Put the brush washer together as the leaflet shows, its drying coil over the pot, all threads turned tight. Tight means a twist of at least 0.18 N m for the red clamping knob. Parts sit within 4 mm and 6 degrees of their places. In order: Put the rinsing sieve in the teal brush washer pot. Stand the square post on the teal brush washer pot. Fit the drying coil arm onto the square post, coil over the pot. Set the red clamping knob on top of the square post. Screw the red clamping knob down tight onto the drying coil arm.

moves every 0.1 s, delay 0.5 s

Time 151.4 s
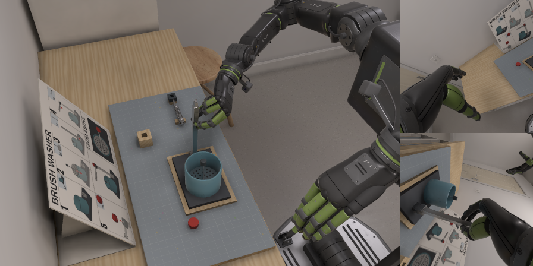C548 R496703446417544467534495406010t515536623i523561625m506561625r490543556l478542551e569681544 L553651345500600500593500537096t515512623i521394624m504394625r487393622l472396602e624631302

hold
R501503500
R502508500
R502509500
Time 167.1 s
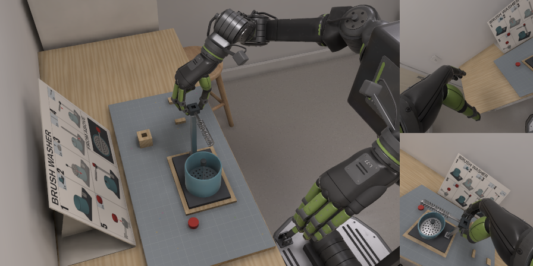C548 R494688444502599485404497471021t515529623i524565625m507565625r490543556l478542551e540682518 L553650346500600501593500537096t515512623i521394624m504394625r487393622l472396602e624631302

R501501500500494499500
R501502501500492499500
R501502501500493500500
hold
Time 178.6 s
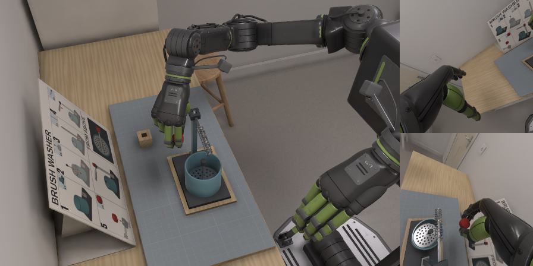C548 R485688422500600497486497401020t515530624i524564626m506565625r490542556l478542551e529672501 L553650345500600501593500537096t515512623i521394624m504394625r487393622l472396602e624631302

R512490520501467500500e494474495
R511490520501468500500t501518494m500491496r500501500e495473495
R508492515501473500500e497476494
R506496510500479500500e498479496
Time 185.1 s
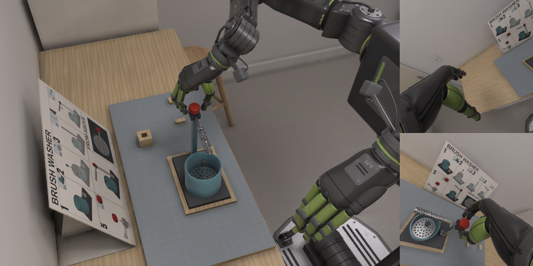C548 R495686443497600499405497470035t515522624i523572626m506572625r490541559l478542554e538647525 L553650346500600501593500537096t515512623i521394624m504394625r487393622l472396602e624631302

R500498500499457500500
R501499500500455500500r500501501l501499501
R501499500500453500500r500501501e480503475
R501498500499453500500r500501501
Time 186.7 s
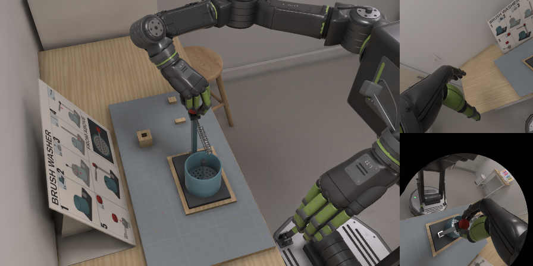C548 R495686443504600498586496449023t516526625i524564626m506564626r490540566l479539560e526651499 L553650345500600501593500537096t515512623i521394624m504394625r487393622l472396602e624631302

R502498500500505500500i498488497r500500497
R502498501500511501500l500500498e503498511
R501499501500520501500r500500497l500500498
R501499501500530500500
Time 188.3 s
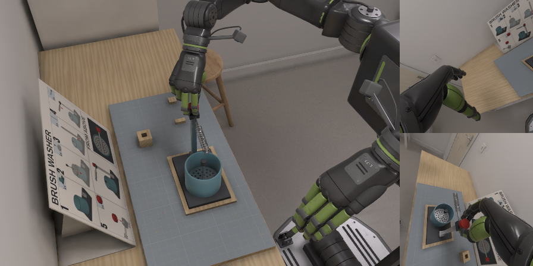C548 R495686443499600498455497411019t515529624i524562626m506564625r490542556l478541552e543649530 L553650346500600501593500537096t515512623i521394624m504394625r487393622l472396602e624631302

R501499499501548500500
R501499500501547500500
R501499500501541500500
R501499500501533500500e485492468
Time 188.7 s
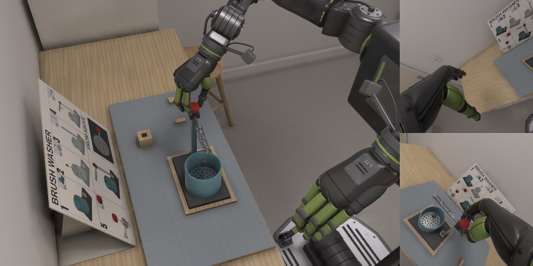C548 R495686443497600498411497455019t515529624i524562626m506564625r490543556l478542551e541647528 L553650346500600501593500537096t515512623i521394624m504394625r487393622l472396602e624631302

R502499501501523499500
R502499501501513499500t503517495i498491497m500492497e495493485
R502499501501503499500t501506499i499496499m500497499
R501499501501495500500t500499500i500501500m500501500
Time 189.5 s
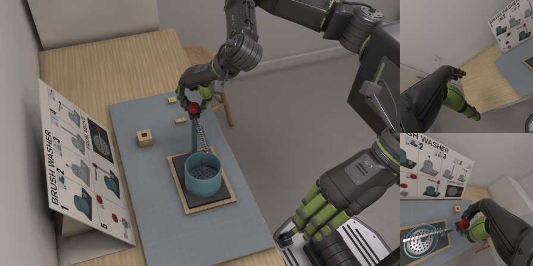C548 R495686443496600501409496541020t515528624i524563626m506564625r490543556l478542551e530641508 L553650345500600501593500537096t515512623i521394624m504394625r487393622l472396602e624631302

R501499501499454500500t500498500r500499504l500499504
R501499501499454501500r500497504l500499503
R501499500499455500500i500499500r500498504l500500502
R501498500499457500500
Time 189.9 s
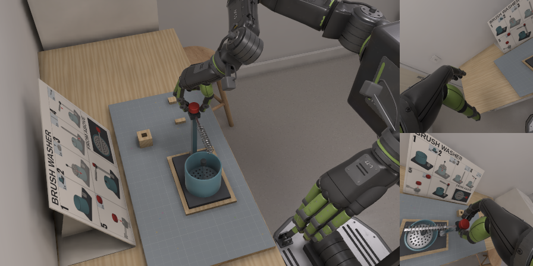C548 R495686443497600501400497506031t515523624i524569626m506570625r490543556l478541551e534643517 L553650345500600501593500537096t515512623i521394624m504394625r487393622l472396602e624631302

R500498500499457500500l501500502
R500499500499458500500r500501502e499502499
R501499500499458500500l500500502
R501498500500455500500
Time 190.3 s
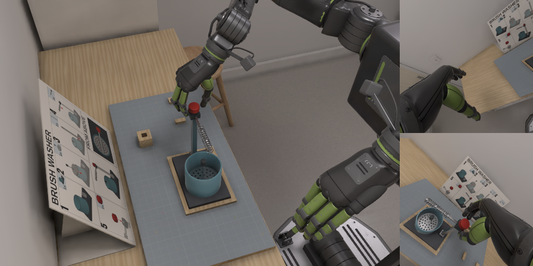C548 R495686443498600499419497441036t515521624i524573626m506572625r490539562l478540556e542647529 L553650346500600501593500537096t515512623i521394624m504394625r487393622l472396602e624631302

R501499500500453500500
R501499499499453500500l501499501
R502499499499453500500
R502499500500454500500e479498460
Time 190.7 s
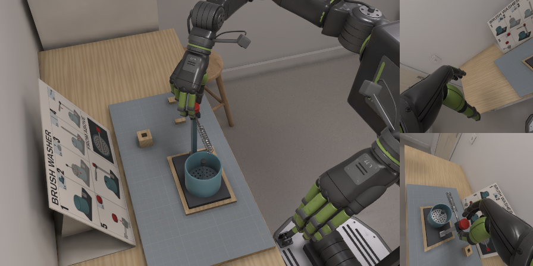C548 R495686443499600497471497404036t515521624i524572626m506572625r490540565l479540558e542648529 L553650346500600501593500537096t515512623i521394624m504394625r487393622l472396602e624631302

R502499500501457500500t500505500i500494500m500495500
R501499500500463501500
R501500500501473501500t500505500i500494500m500495500
R501499501501483500500t500504500i500493500m500495500
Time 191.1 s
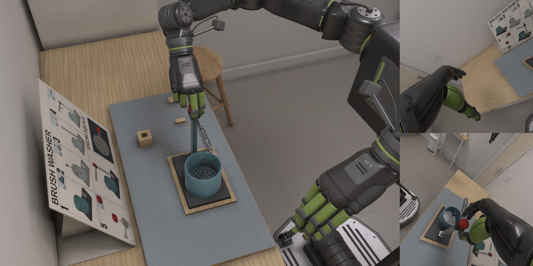C548 R495686443502600497540496408036t515521624i524572626m506572625r490540566l479539560e533651517 L553650346500600500593500537096t515512623i521394624m504394625r487393622l472396602e624631302

R502498501501491500500t500504500i500494500m500495500
Rt500499500i500499499m500495500
Rt500505499i499496499m500499500
Rt501514497i499493498m500497498r500500498l500501498
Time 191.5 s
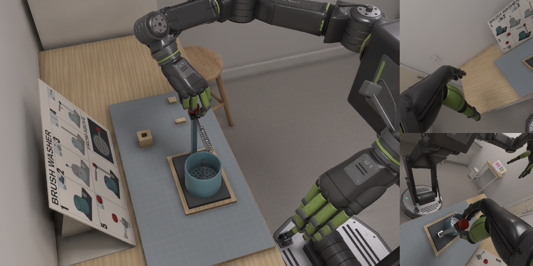C548 R495686443503600498582496442026t515526624i524566626m506567625r490540566l479539560e526650502 L553651345500600500593500537096t515512623i521394624m504394625r487393622l472396602e624631302

Rt502521494i498489497m500494497r500500497l500500497
Rt502522493i498489496m499492496
R501499500500503500500i498487496m499490496r500500497l501500497
R501499500500507500500t501519495i498488497m500491497r500500497
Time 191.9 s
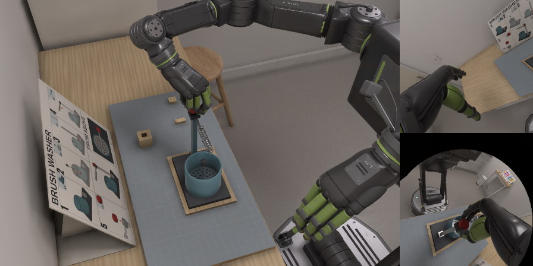C548 R495686443503600499586496449023t515526625i524563626m506564626r490540566l479539560e526650500 L553650345500600500593500537096t515512623i521394624m504394625r487393622l472396602e624631302

R501499501500516500500t500514496i498491497m500493497r500500497l501501498
R501499501500525501500i498491497r500500497l500500498e509499525
R501499501500534501500t502516495l500500498
R501499501500542500500t504519494m500492497r500501497l500500498
R501499501499546500500t505521494i498490497m500491497l500501498
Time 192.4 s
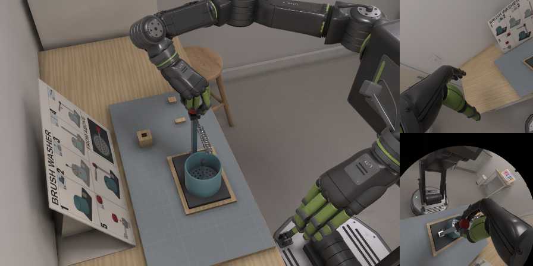C548 R495686443504600499584496446020t515528624i524562626m506564625r490540562l479539556e526650501 L553650345500600501593500537096t515512623i521394624m504394625r487393622l472396602e624631302

R501499501499546500500t505522494e523497538
R501499500500547500500r499501499l500501499
R502499500500547501500i498489496m499490496l500501499
R502499500500545501500
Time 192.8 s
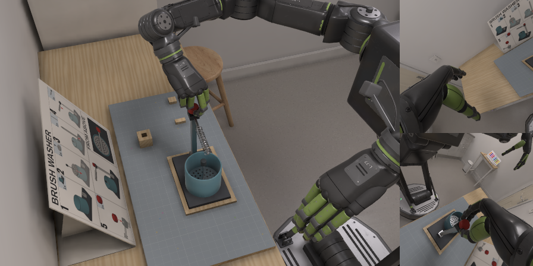C548 R495686443502600498554498416020t513527624i524561625m506564625r491540559l479540553e532650514 L553650345500600501593500537096t515512623i521394624m504394625r487393622l472396602e624631302

R501499500499543500500t505521493r500502499
R501499499499543500500
R501499499500543500500e497491495
R501499499500543500500
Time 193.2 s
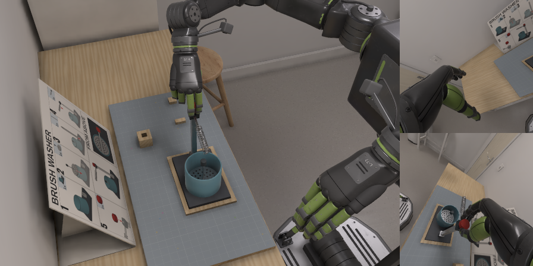C548 R495686443500600498487498401020t514528624i524562626m506564625r490541557l479541551e541649528 L553650346500600500593500537096t515512623i521394624m504394625r487393622l472396602e624631302

R501499500501545500500
R501499500501547500500
R501499499501547500500e477488463
R501499499501544500500
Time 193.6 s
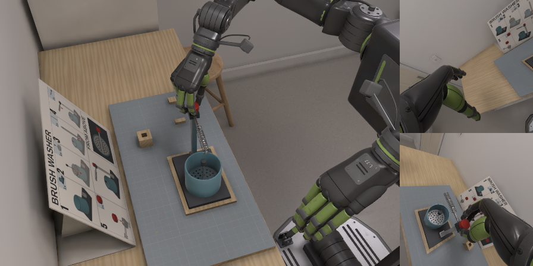C548 R495686443498600497429497429019t514528624i525561626m505564625r490543556l478541551e543646530 L553650346500600500593500537096t515512623i521394624m504394625r487393622l472396602e624631302

R501499500501537500500
R502499501501528500500
R502499501501518500500
R502499501501508499500t502512497i498494498m500494498
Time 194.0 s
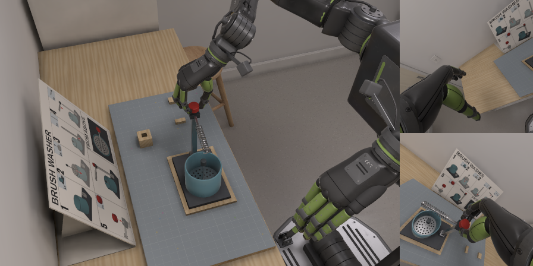C548 R494686443497600499401496490019t515528624i525561626m505564625r490543556l478541551e535642520 L553650346500600501593500537096t515512623i521394624m504394625r487393622l472396602e624631302

R501499501500499499500t500501500i500499500m500499500
R501499500500489500500t500498500i500502500m500502500
R501499501500479500500t500497500i500504500m500504500e508501517
R501500501500469500500t500494500i500510500m500508500r500499502l500499501
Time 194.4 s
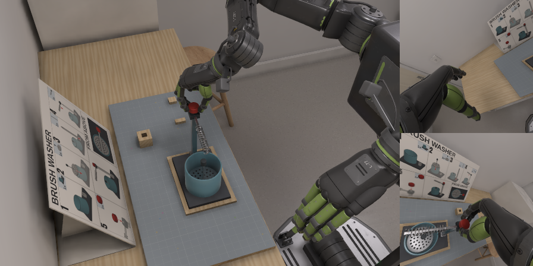C548 R494686443496600501408496538019t515528624i525561626m505564625r490543556l478541551e530641509 L553651345500600501593500537096t515512623i521394624m504394625r487393622l472396602e624631302

R501499501500461500500r500498504l500499503
R502499501500455500500t500497500i499505500m501503500r500497505l501498507
R502499501499454499500t500500499r500499506e521508531
R501499501499454500500l500500503
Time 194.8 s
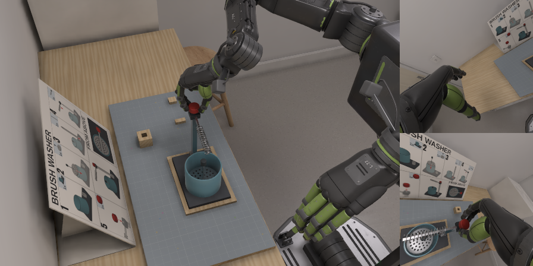C548 R494686442496600501405496531024t515526625i525564626m505565625r490543556l478541551e531641512 L553650345500600501593500537096t515512623i521394624m504394625r487393622l472396602e624631302

R500498500499456500500t500501500r500501503l500500502
R500498500499457500500r500500502l500500502
R500498500499458500500r500500502
R501499500499457500500
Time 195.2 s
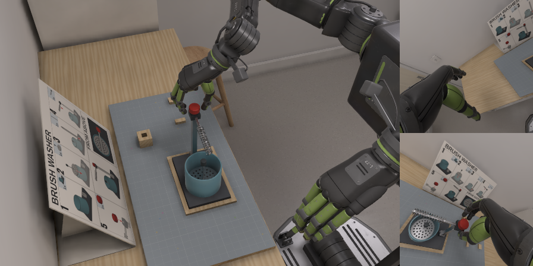C548 R495686443497600500404497471036t515521625i524572626m506572625r490540561l479539556e540644526 L553650345500600501593500537096t515512623i521394624m504394625r487393622l472396602e624631302

R501499500499456500500e489503487
R501499500499455500500r500499501
R501498500499453501500
R502499499500453500500
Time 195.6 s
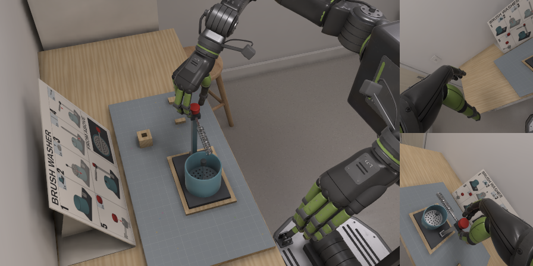C548 R495686443498600498442498419035t515522624i524572626m506572625r490541565l479539559e543647531 L553650346500600501593500537096t515512623i521394624m504394625r487393622l472396602e624631302

R501499499500453500500e478500461
R501499500500455500500t500505500i500493500m500495500
R502499500500460500500
R502500500501468501500t500505500i500493499m500495500
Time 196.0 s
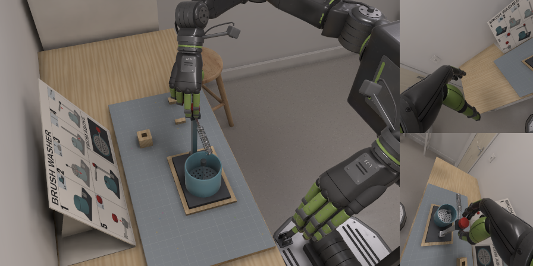C548 R495686443501600497505497400035t515522624i524572626m506572625r490540566l479539559e537649523 L553650346500600500593500537096t515512623i521394624m504394625r487393622l472396602e624631302

R502499500501478501500t500505500i500493499m500495500
R502498501501487500500t500505500i500494500m500495500
R501499501t500502500i500499500m500499500
Rt500510497i499497498m500498498r500501498l500500499
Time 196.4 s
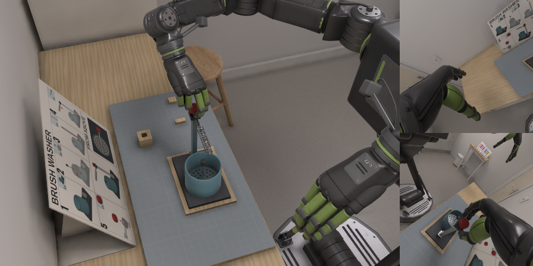C548 R495686443503600497567496426029t515524625i524569626m506569625r490540566l479539559e528650506 L553650345500600500593500537096t515512623i521394624m504394625r487393622l472396602e624631302

Rt501517494i499494497m500494497r500500497l501500497
Rt501521493i498491497m500491496r500500497
Rt501519494r500500497l501501497
R502498500500503500500i498489497m499490496r500500497
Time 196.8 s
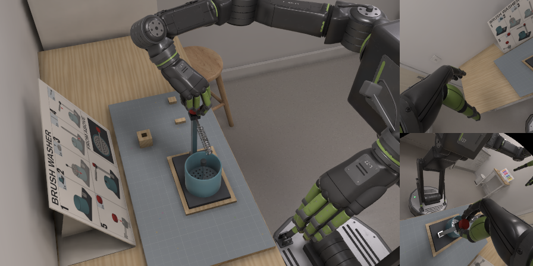C548 R495686443504600498586496449022t515527625i524563626m506564626r490540566l479539559e526650500 L553650345500600501593500537096t515512623i521394624m504394625r487393622l472396602e624631302

R502498500500508500500r500500497l500500498
R501499501500518501500r500500497l500500498e506498518
R501499501500527501500
R501499501500536500500i499490497m500491497r500501497l500501498
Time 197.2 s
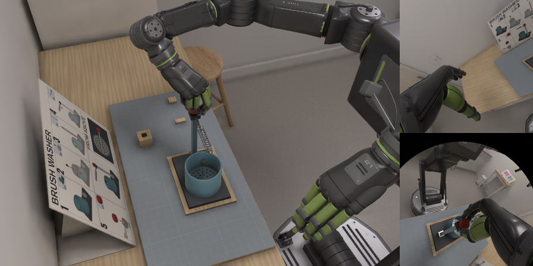C548 R495686443504600499586496449020t516530624i524564625m507565625r490540563l479539557e526650500 L553650345500600501593500537096t515512623i521394624m504394625r487393622l472396602e624631302

R501499501500543500500
R501499501500547501500e522498540
R501499501499547501500r499501499l500501499
R501499500499546500500
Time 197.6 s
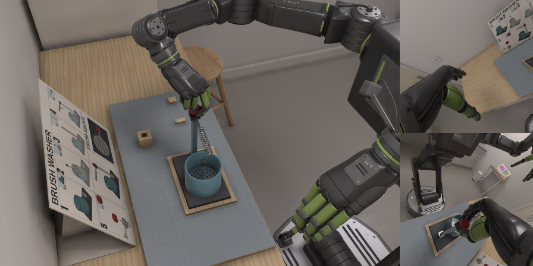C548 R495686443503600499574497433020t515529624i523563625m506564625r490540560l479540554e528649507 L553650345500600501593500537096t515512623i521394624m504394625r487393622l472396602e624631302

R501499500500546500500
R501499500500545500500t503519494r500501499l500500499
R501499499499543500500e508491508
R501499499500542500500
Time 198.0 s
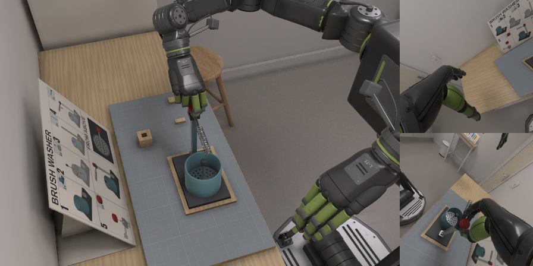C548 R495686443501600498518498402019t514529624i524563625m506565625r491541557l479541552e537649524 L553651346500600501593500537096t515512623i521394624m504394625r487393622l472396602e624631302

R502499500500543500500
R502499500500544500500
R501499499500546500500
R500499499501546500500
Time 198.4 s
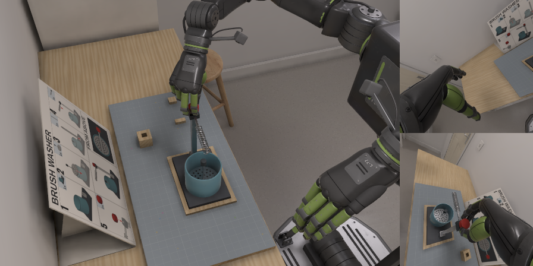C548 R495686443499600497452497412019t514529624i524563625m506565625r490542556l478542551e543647531 L553650346500600501593500537096t515512623i521394624m504394625r487393622l472396602e624631302

R501499500501547500500e477487461
R501499500501543500500
R501499500501536500500
R502499501501527499500
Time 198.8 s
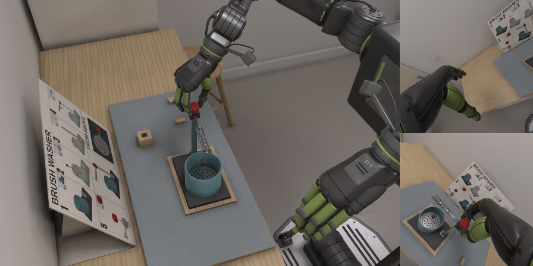C548 R495686443497600498409497459019t514529624i524563625m506565625r490542556l478542551e540644526 L553650346500600500593500537096t515512623i521394624m504394625r487393622l472396602e624631302

R502499501501516499500t504518495r500501500
Rt502509498i499496499m500496499
R501499501501497500500t499500500i500501500m500501500r500499500
R501499501500487500500t499498500i500503500m500503500r500499500
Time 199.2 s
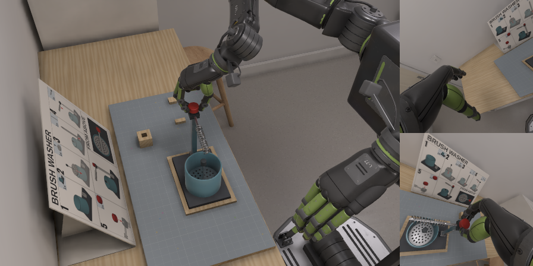C548 R494686443496600500403496523019t514529624i524563625m506565625r490542556l478542551e531640512 L553650345500600500593500537096t515512623i521394624m504394625r487393622l472396602e624631302

R501499501500477499500t500496500i500504500m500504500e510499522
R501499501500467499500t500494500i500508500m500507500r500499502l500499502
R501499501500459500500i500506500m500505500r500499504l500499503
R501499501499455500500m500502500l501498506
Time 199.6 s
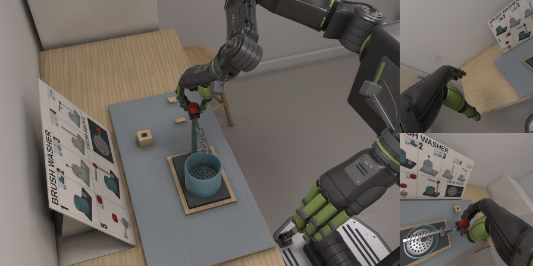C548 R494686443496600501409496541020t515528624i524563625m506565625r490543556l478542551e530640508 L553650345500600501593500537096t515512623i521394624m504394625r487393622l472396602e624631302

R501499501499454500500t501499500r500499506l500500504
R501499500499455500500l500500502
R501498500499456500500r500500504l500500502
R501499500499457500500r500500502e506503507
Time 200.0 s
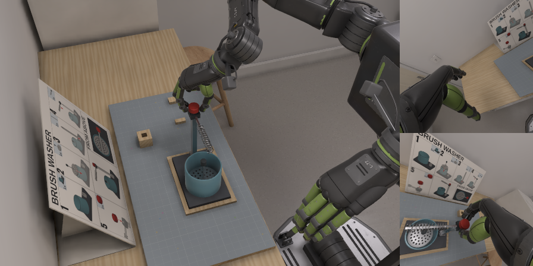C548 R495686443497600500400497502032t514523624i524570625m506571625r490541557l478541552e536641520 L553650345500600501593500537096t515512623i521394624m504394625r487393622l472396602e624631302

R500499500499458500500r500500502
R500498500499458500500l501500501
R501498500499455500500
R501499500499454500500
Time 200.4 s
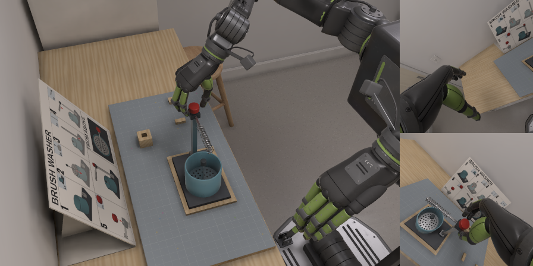C548 R495686443498600499421497439035t515522624i524572625m506572625r490540564l478540556e543646530 L553650346500600501593500537096t515512623i521394624m504394625r487393622l472396602e624631302

R501499500500453500500l500499501
R502499499500454500500e477501464
R502499499500453500500
R502498500500455501500t500505500i499495500m500495500
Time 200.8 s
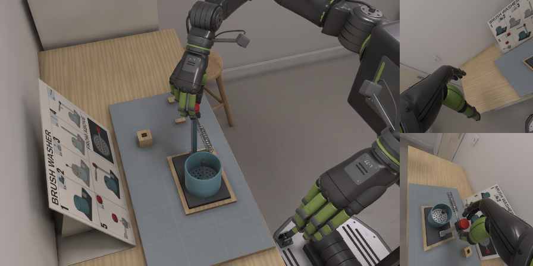C548 R495686443500600497474497403035t515522624i524572625m506572625r490540566l479540558e541648528 L553650346500600501593500537096t515512623i521394624m504394625r487393622l472396602e624631302

R502498500500461500500
R501500500501470500500t500505500i500495500m500495500e488496467
R501500500501480500500t500505500i500495500m500495500
R501499501501489501500t500504500i500495500m500495500
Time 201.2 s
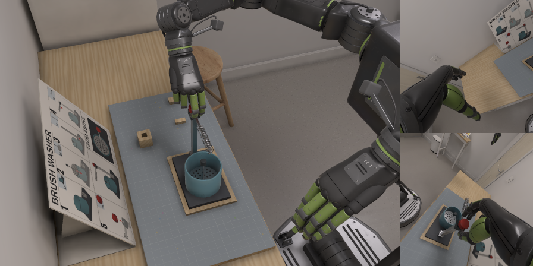C548 R495686443502600497542497410035t515522624i524572625m506572625r490540566l479539559e531649514 L553651346500600500593500537096t515512623i521394624m504394625r487393622l472396602e624632302

Rt499500500i500497500m501500500
R501499501500499500500t500507498i500498499m500498499r500500499
Rt501515496i499495498m500495498r500500497l501501498
Rt502522493i498491497m499491496
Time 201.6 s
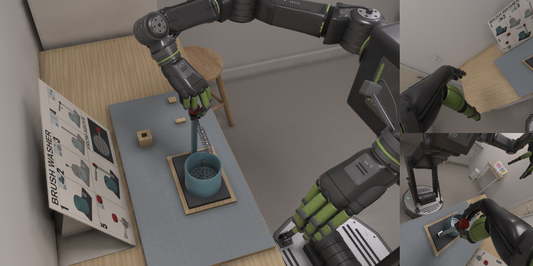C548 R495686443503600498582496443025t515527625i524566625m506566625r490540566l479539559e526648501 L553650345500600500593500537096t515512623i521394624m504394625r487393622l472396602e624631302

Rt501520494r500500497l501500497
R502499500500502500500i499490497m500490496r500500497l500500498
R502499500500505500500r500500497l500500498
R501499501500512501500r500500497l500500498
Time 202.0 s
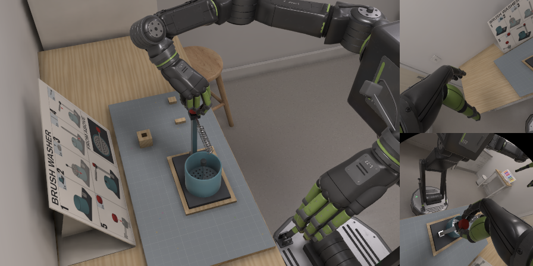C548 R495686443503600498586496449022t516527625i524565625m506565625r490540566l479539559e526648500 L553650345500600501593500537096t515512623i521394624m504394625r487393622l472396602e624631302

R501499501500521501500
R501499501500531500500r500501497l500501498
R501499501500540500500e517499538
R501499501500545500500t502518495i498492498l500501498
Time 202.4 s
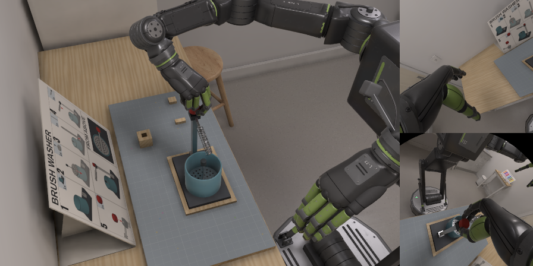C548 R495686443504600498585496447020t515529624i524564625m506565625r490540562l479540556e526649501 L553650345500600501593500537096t515512623i521394624m504394625r487393622l472396602e624631302

R502499501500546500500t503520494r499501498l500501498
R501499500499547500500
R501499500499546501500r500501499l500501499
R501499500500545500500i498491497r500502499e517493521
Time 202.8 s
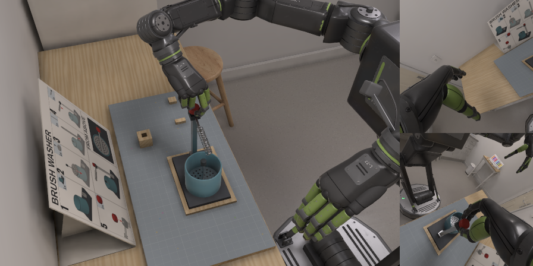C548 R495686443502600498560497420020t515529624i524563625m507565625r491540558l479540553e531649513 L553650345500600501593500537096t515512623i521394624m504394625r487393622l472396602e624631302

R502499500500544500500
R502499499500543500500
R501499499500543500500
R501499500500543500500
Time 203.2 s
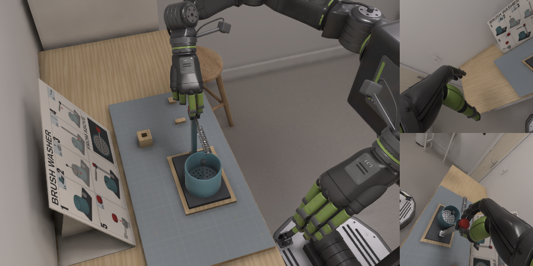C548 R495686443500600497494497400020t515529624i524564625m507565625r490541556l478541551e540648528 L553650346500600501593500537096t515512623i521394624m504394625r487393622l472396602e624631302

R501500500500544500500e488489483
R501500499500546500500
R501499499501547500500
R501499500501545500500
